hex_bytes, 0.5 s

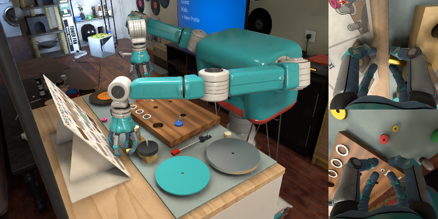R -124 451 1091, -1 100 0, 88 1 47, 28, tips 0 -21 123, 20 0 123, 0 21 123, -21 0 123. L -172 553 721, -8 99 -15, 29 17 94, 37, tips 0 25 123, 25 0 123, 0 -26 123, -26 0 123. Base. Camera 584, -3 49 87, 100 6 0

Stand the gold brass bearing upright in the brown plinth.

800800800800800800C6A80080080080080080080080080080080080080E80480E7CC7EA7D2BA88007F380A7EA80080480080B7FB815800801800800800
